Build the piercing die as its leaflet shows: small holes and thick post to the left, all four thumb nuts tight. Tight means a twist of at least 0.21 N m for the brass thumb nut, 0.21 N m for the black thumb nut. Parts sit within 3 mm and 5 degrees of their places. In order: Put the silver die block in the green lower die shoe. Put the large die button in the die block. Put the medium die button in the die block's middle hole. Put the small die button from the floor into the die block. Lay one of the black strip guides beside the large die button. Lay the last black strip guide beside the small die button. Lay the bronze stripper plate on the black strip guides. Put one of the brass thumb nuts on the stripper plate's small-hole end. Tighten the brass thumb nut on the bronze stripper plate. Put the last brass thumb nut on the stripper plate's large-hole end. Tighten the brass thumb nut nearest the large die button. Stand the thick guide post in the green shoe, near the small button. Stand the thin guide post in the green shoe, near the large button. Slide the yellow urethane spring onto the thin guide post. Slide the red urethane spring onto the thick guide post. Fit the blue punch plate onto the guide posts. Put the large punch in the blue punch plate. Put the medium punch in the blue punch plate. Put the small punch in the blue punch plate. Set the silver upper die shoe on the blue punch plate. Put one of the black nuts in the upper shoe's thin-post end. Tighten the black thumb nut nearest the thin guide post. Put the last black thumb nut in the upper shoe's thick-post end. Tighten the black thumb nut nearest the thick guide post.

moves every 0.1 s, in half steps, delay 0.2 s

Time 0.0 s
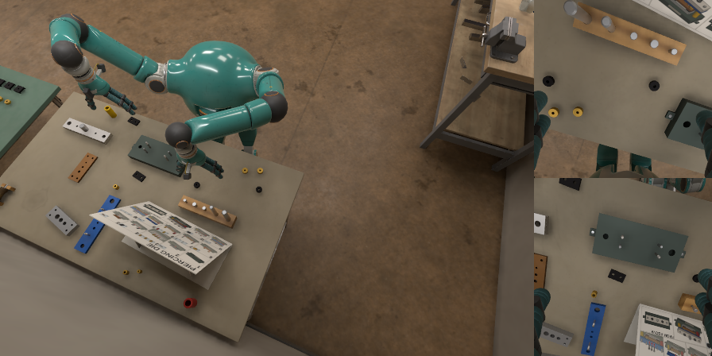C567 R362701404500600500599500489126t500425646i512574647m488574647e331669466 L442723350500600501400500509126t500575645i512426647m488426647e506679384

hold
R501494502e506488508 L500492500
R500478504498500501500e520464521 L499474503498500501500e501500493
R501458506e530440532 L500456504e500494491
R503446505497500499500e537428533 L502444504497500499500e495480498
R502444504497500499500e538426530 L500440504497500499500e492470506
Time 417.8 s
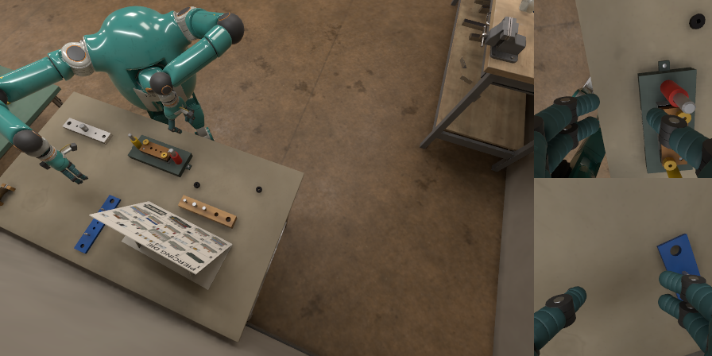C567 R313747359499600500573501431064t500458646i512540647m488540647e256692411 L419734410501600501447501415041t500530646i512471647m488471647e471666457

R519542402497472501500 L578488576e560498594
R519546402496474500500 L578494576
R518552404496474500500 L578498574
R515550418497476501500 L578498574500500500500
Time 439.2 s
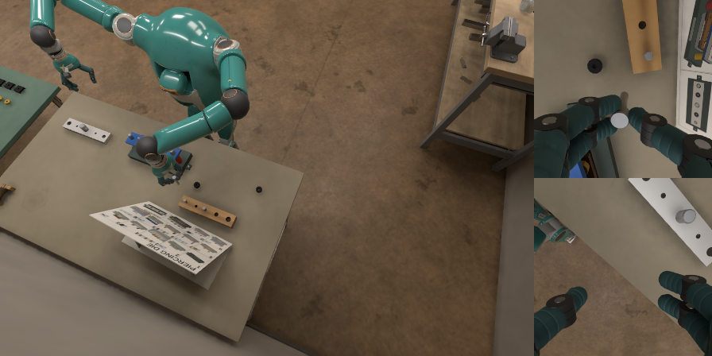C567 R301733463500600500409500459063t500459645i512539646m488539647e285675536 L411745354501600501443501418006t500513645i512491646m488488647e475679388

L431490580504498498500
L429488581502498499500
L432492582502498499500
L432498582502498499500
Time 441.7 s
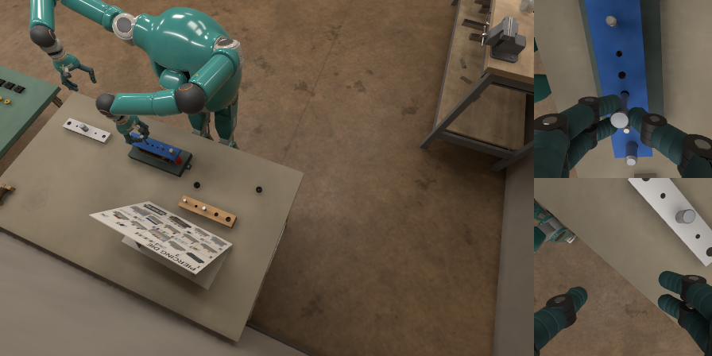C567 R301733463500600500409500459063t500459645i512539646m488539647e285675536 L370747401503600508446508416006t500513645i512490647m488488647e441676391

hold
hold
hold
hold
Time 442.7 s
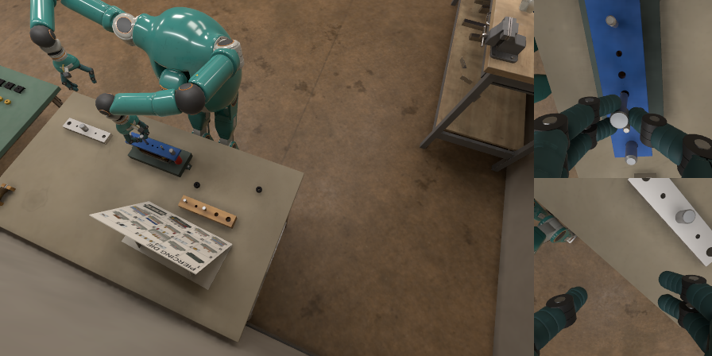C567 R301733463500600500409500459063t500459645i512539646m488539647e285675536 L370746401503600508446508416006t500512645i512490647m488488646e441676391

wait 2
L500500500497500499500
L500500500496500495500
L499504503
L498510501
L500512500
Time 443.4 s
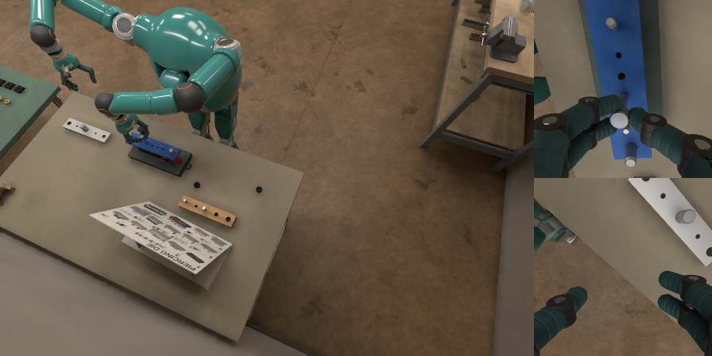C567 R301733463500600500409500459063t500459645i512539646m488539647e285675536 L370746401505600506447508416006t500512645i512490647m488488646e440675392

L500510500
L500510500
L500512500
L500512500
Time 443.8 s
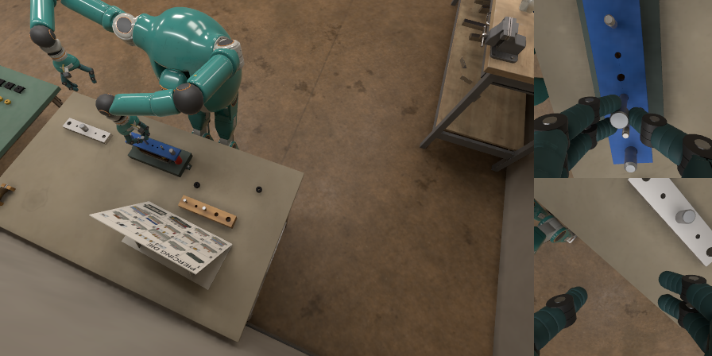C567 R301733463500600500409500459063t500459645i512539646m488539647e285675536 L370748401505600506447508416006t500512645i512490647m488488646e440676392

L500510500
L500510500
L500510500
L500510500
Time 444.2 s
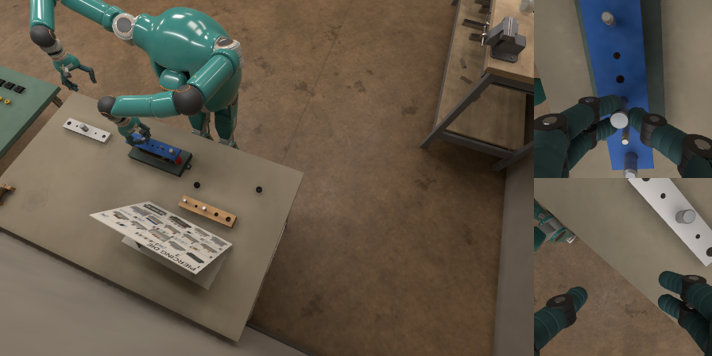C567 R301733463500600500409500459063t500459645i512539646m488539647e285675536 L370751402505600506447508416006t500512645i512490647m488488646e439678391

L500510500
L500510500
L500510500
L500512500
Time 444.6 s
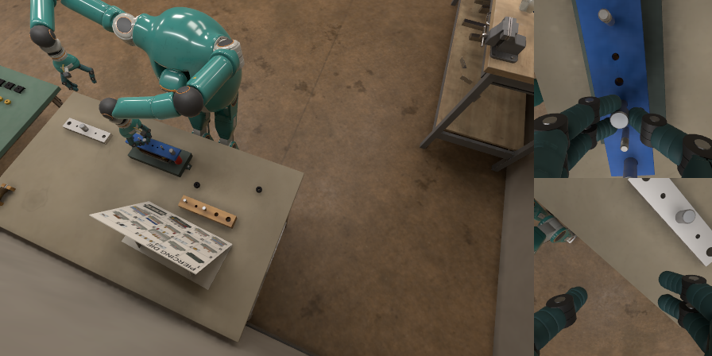C567 R301733463500600500409500459063t500459645i512539646m488539647e285675536 L370753401505600506447508416006t500512645i512490647m488488646e439679391

L500512500
L500510500
L500508500
L500506500
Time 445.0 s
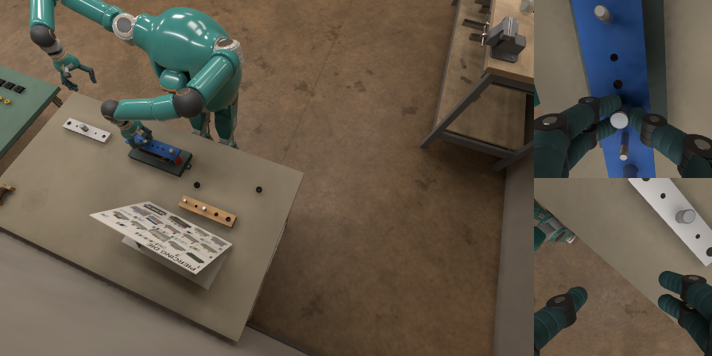C567 R301733463500600500409500459063t500459645i512539646m488539647e285675536 L370756401505600506447508416006t500512645i512490647m488488646e439680391

hold
hold
Lt500495498i500504498m500506498
Lt500498499i500501499m500502499
Lt500501500i500499500m500499500
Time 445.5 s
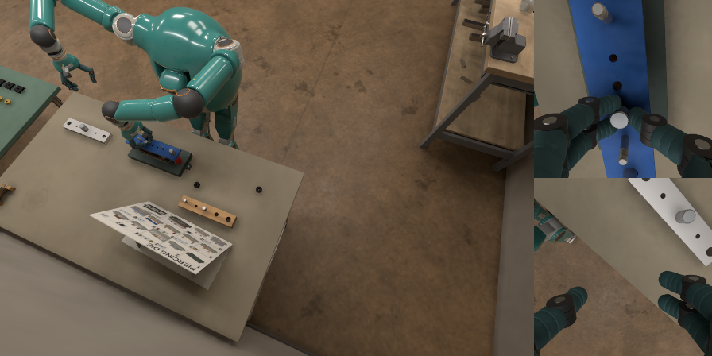C567 R301733463500600500409500459063t500459645i512539646m488539647e285675536 L370757401505600506447508416006t500512645i512490647m488488646e439681391

Lt500502500i500498500m500498500
Lt500504500i500497500m500497500
Lt500504500i500496500m500497500
Lt500504500m500497500
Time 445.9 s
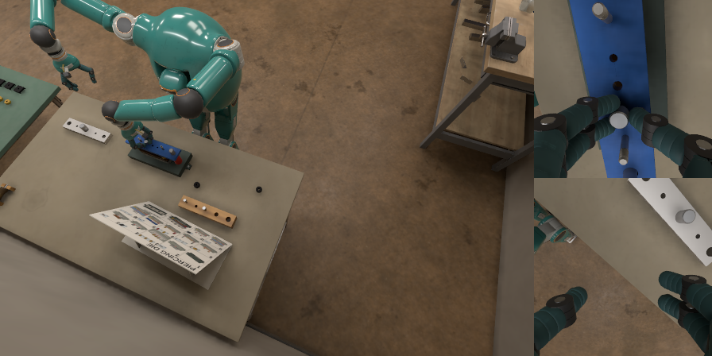C567 R301733463500600500409500459063t500459645i512539646m488539647e285675536 L370757401505600506447508416009t500514645i512489647m488486647e439681391

Lm500499500
L500500500
L500494500t500502501
L500486500
L500476500t500500501i500498500
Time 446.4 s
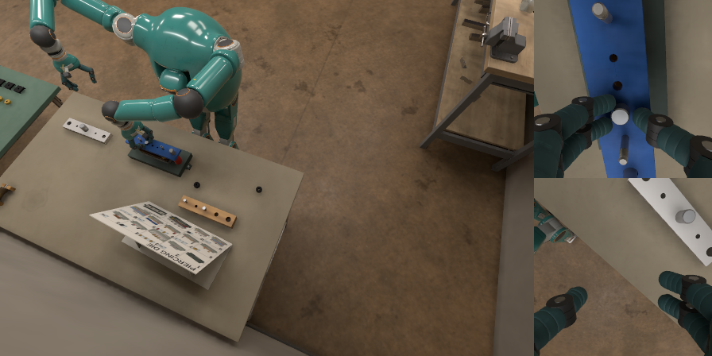C567 R301733463500600500409500459063t500459645i512539646m488539647e285675536 L370757401505600506447508416016t500517645i512485647m488483647e439681391

L500470500t500499500
L500478500
hold
hold
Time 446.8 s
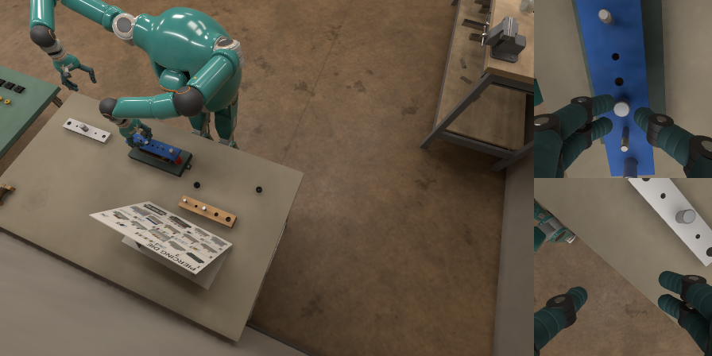C567 R301733463500600500409500459063t500459645i512539646m488539647e285675536 L370752401505600506447508416017t500518646i512484647m488483647e439678391

hold
L507480495t500505500i500495500m500495500
L515462485
L537456463498500501500m500495500
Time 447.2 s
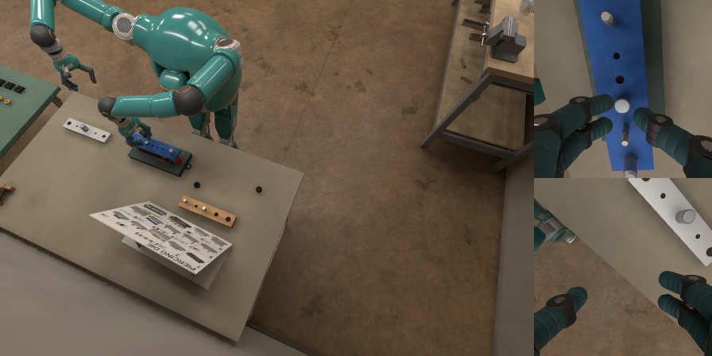C567 R301733463500600500409500459063t500459645i512539646m488539647e285675536 L370751401505600506447508416017t500518646i512483647m488483647e439678391

L558464442
L568476429499500503500t500501500
L571490426
L573498425498500501500
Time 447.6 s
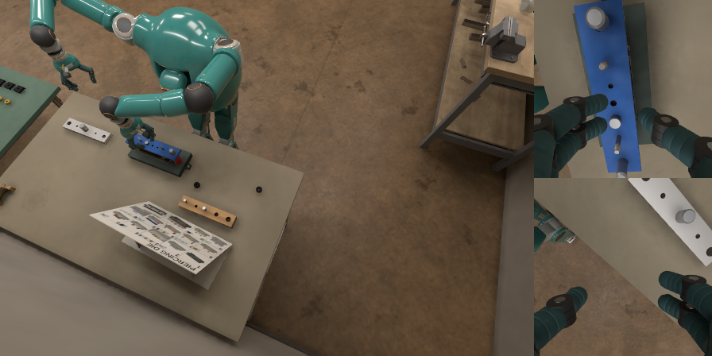C567 R301733463500600500409500459063t500459645i512539646m488539647e285675536 L379742392504600505447507416027t500523646i512479647m488478647e449674390

L571504426e561502497
L569508426498500501500
L570510424496500502500
L570516424
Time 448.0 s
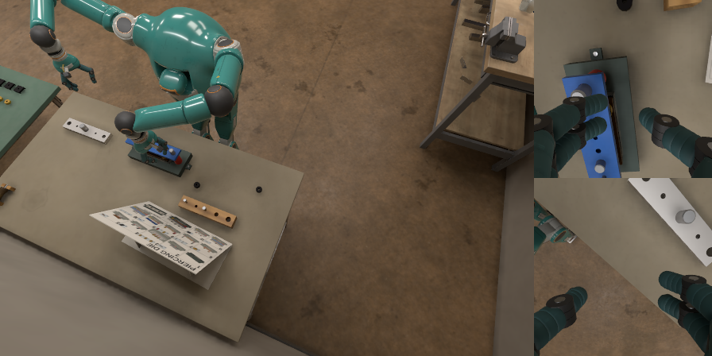C567 R301733463500600500409500459063t500459645i512539646m488539647e285675536 L395742375503600505447505416028t500523646i512479647m488478647e464675388

L571518426498500501500
L571520426498500501500
L569522426496500502500
L569524426
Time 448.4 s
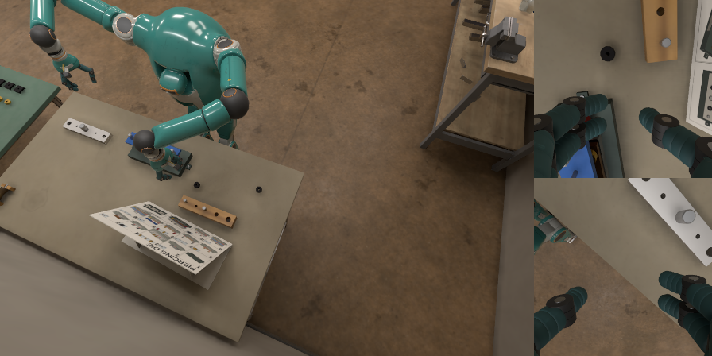C567 R301733463500600500409500459063t500459645i512539646m488539647e285675536 L411745359502600503447504416028t500523646i512479647m488478647e476679388

L568526429
L566532430496500502500
L563536433
L552536446
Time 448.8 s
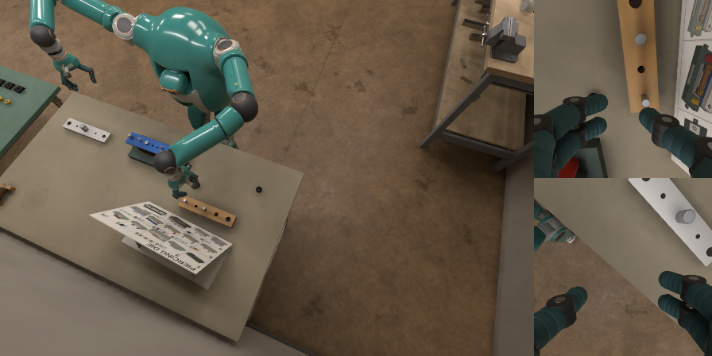C567 R301733463500600500409500459063t500459645i512539646m488539647e285675536 L426751343501600502446502416028t500523646i512478647m488478647e483683388

L533534465e499514498
L515520483
L504506494
hold
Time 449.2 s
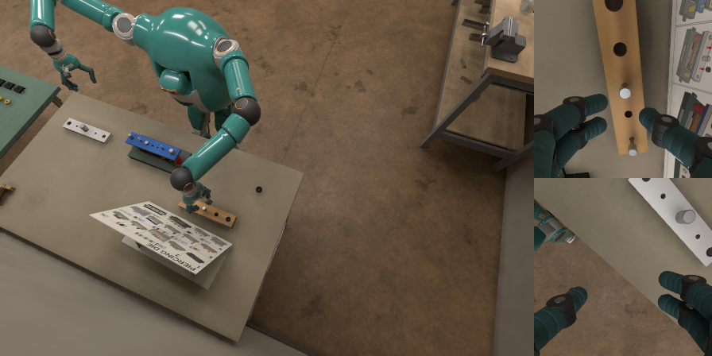C567 R301733463500600500409500459063t500459645i512539646m488539647e285675536 L436759333500600501446501416028t500523646i512478647m488478647e485688387

hold
L500522500
L500544500
L500552500
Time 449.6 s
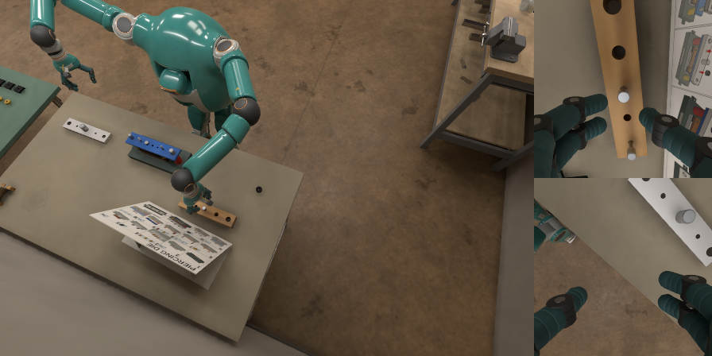C567 R301733463500600500409500459063t500459645i512539646m488539647e285675536 L436759332500600501446501416028t500523646i512478647m488478647e484689387

L499542498
L500532500
L500522500
L500510500
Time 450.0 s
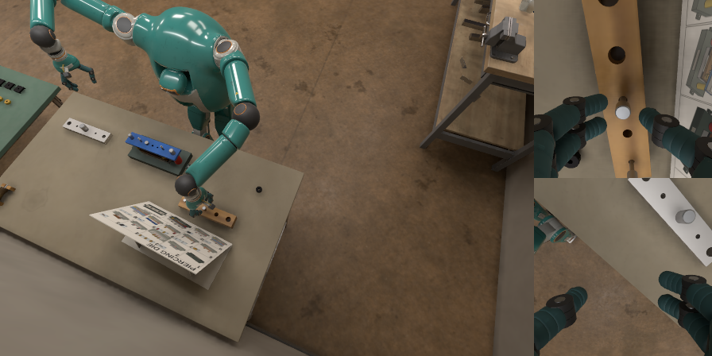C567 R301733463500600500409500459063t500459645i512539646m488539647e285675536 L436769332500600501446501416028t500523646i512479647m488478647e484693386

hold
hold
Lt500495500i500506500m500506500
hold
Lt500495500i500506500
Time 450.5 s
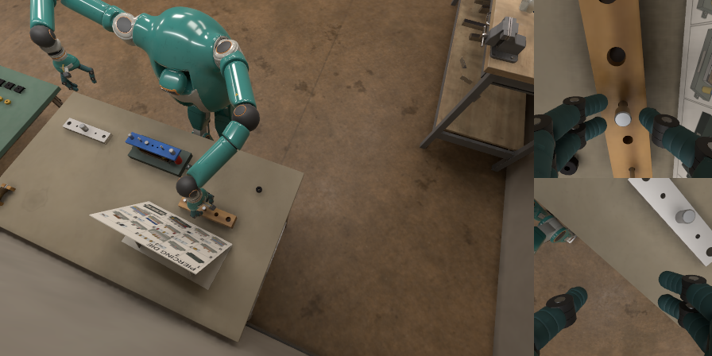C567 R301733463500600500409500459063t500459645i512539646m488539647e285675536 L436771332500600501446501416027t500523646i512479647m488478647e484695386

Lt500495500i500506500m500506500
Lt500495500i500506500m500506500
Lt500495500i500506500m500506500
Lt500495500i500506500m500506500
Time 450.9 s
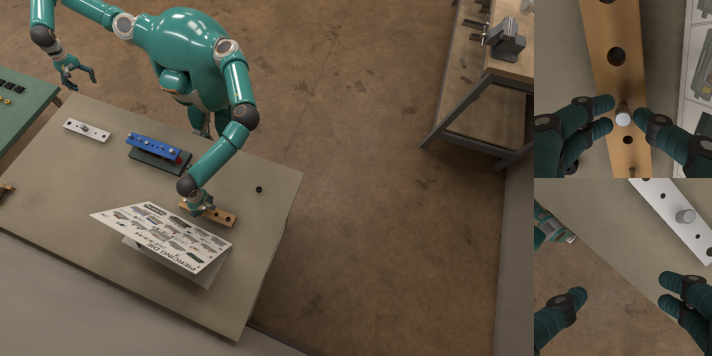C567 R301733463500600500409500459063t500459645i512539646m488539647e285675536 L436771332500600501446501416014t500517646i512486647m488485647e484695386

Lt500495500i500506500m500506500
Lt500499499i500502499m500502499
Lt500496498i500503498m500503498
Lt500492496i500505497m500506497
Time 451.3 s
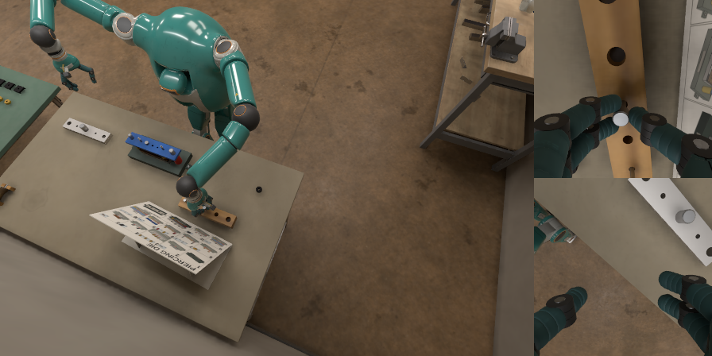C567 R301733463500600500409500459063t500459645i512539646m488539647e285675536 L436771332500600501446501416006t500513646i512491648m488490648e484695386

Lt500490496i500507497m500507497
hold
Lm500508497
Li500505498
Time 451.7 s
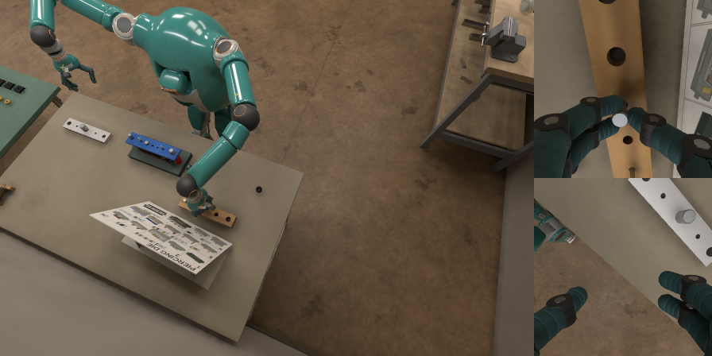C567 R301733463500600500409500459063t500459645i512539646m488539647e285675536 L436771332500600501446501416004t500512645i512492646m488490647e484695386

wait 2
L500492500
L500484500
L500476500
L500470500
L500464500
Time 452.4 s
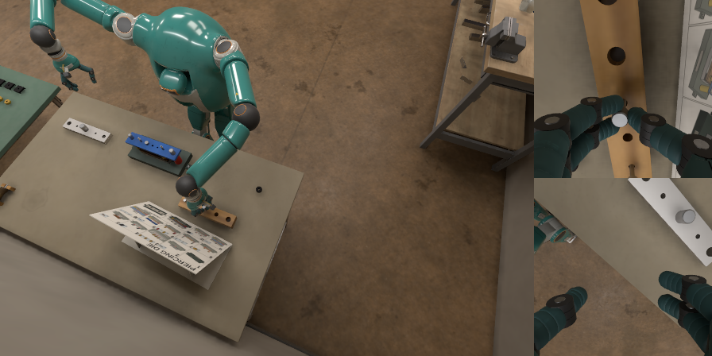C567 R301733463500600500409500459063t500459645i512539646m488539647e285675536 L436770332500600501446501416003t500512645i512492646m488490647e484694386

L498462501
L496460506
L488452513
L472442531
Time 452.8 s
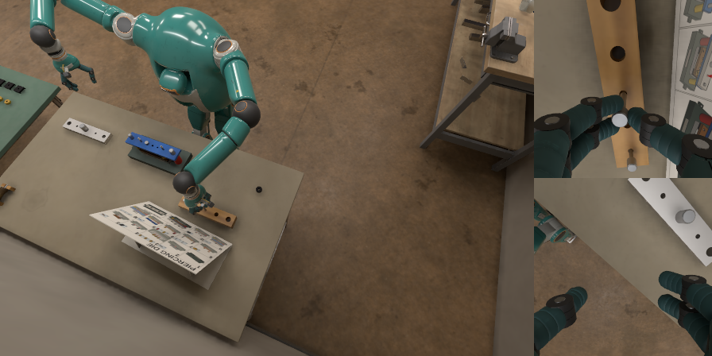C567 R301733463500600500409500459063t500459645i512539646m488539647e285675536 L436762332500600501446501416003t500512645i512492646m488490647e484691387

L455436549
L446442563502498499500
L441452567e484464504
L436460570502500499500
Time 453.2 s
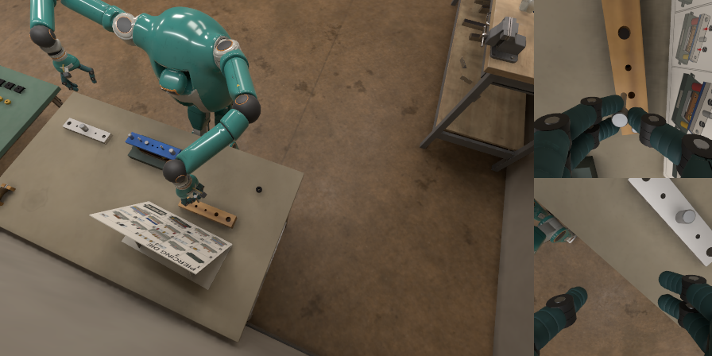C567 R301733463500600500409500459063t500459645i512539646m488539647e285675536 L430750339500600500446500416003t500512645i512492646m488490647e485684388

L434466572
L433468575504500498500
L433474575
L433478575
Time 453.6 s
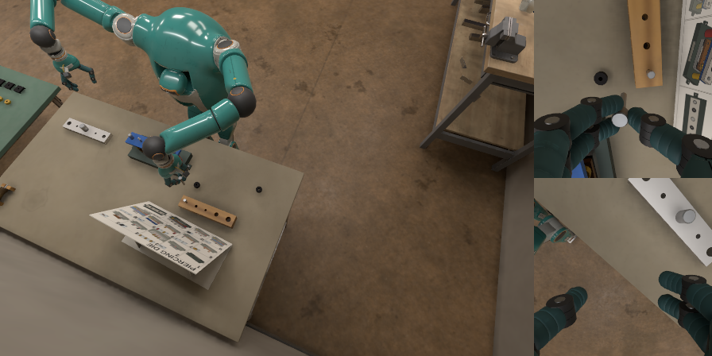C567 R301733463500600500409500459063t500459645i512539646m488539647e285675536 L416741354501600501447501415003t500512645i512492646m488490647e481677389

L432482576502500499500
L430488578e447480502
L430490578502500499500e444480506
L432496576502500499500e440486505
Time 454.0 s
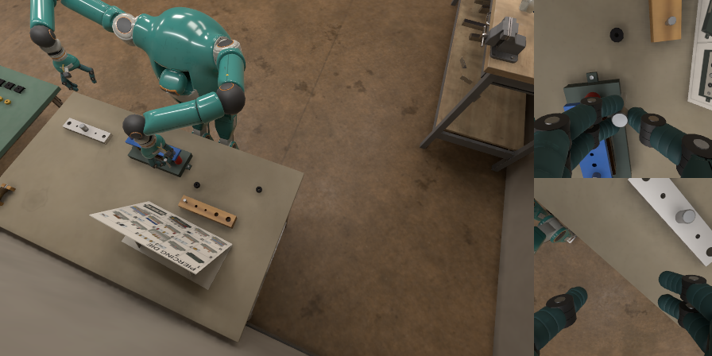C567 R301733463500600500409500459063t500459645i512539646m488539647e285675536 L401736371502600502447503415003t500512645i512492646m488490647e472674389

L432502576
L433518575504500498500
L437526569
L455538549
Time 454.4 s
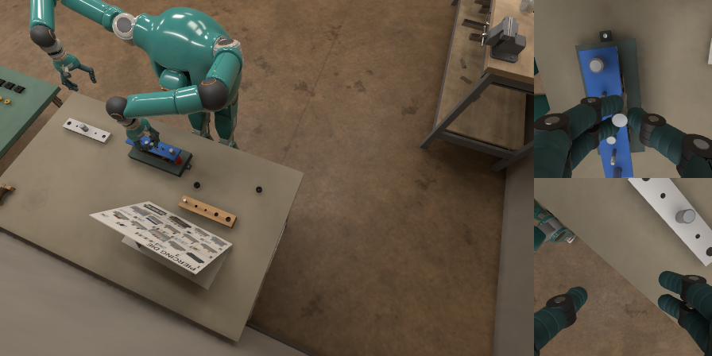C567 R301733463500600500409500459063t500459645i512539646m488539647e285675536 L386735388503600503447504415003t500512645i512492646m488490647e458670390

L475542528
L490528513
hold
hold
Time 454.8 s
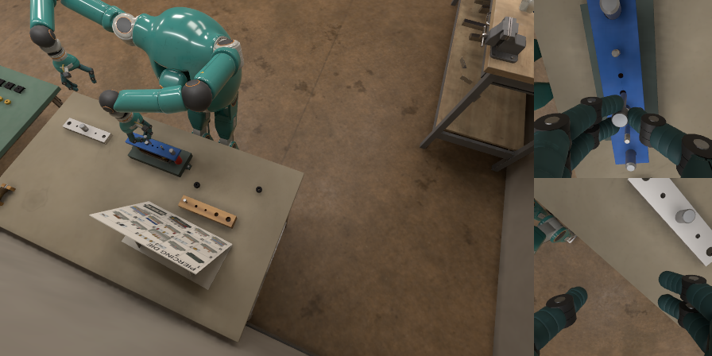C567 R301733463500600500409500459063t500459645i512539646m488539647e285675536 L376743399504600504447505415003t500512645i512492646m488490647e447673391

hold
L500508500503500501500
L499512498
L501510497
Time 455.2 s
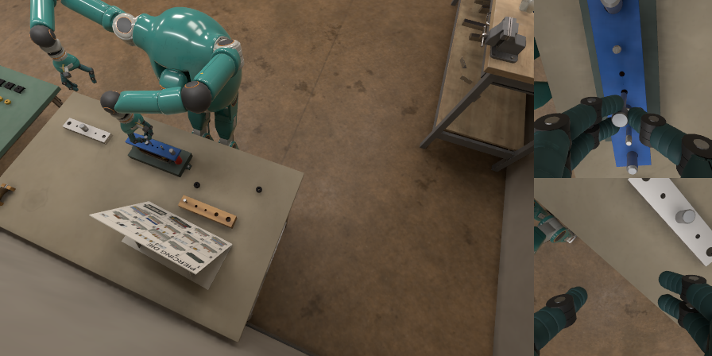C567 R301733463500600500409500459063t500459645i512539646m488539647e285675536 L375744399503600504447505415003t500512645i512492646m488490647e447673391

hold
hold
hold
Li500504499
